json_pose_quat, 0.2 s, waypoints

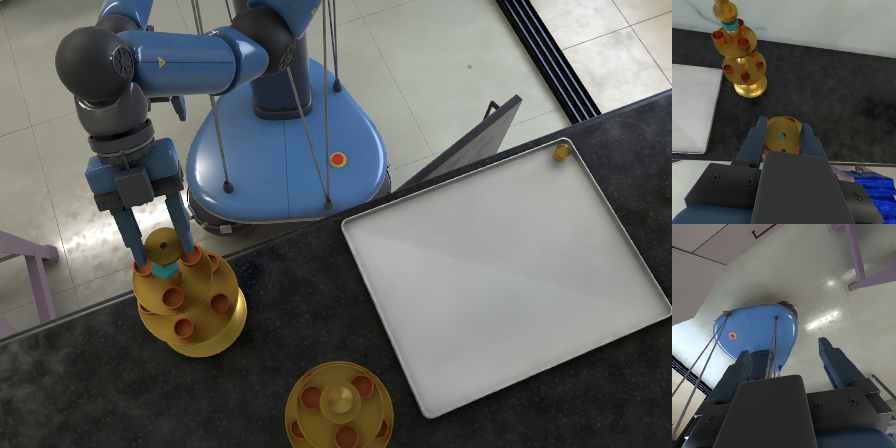R 240 -220 -1, 0 0 -100, 0 -100 0, 94. L 637 -111 336, 63 14 -77, 21 -98 0, 46. Base. Camera 910 74 1062, -37 3 -93, 8 100 0
{"right": {"position": [0.240, -0.220, -0.001], "rotation": [0.000, 1.000, 0.000, 0.000], "gripper": 0.094}, "left": {"position": [0.637, -0.111, 0.336], "rotation": [0.037, -0.934, -0.100, -0.340], "gripper": 0.046}, "base": [0.000, 0.000, 0.000]}

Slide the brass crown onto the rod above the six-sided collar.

{"right": {"position": [0.240, -0.220, 0.000]}, "left": {"position": [0.640, -0.124, 0.334], "rotation": [0.034, -0.934, -0.099, -0.342], "gripper": 0.037}}
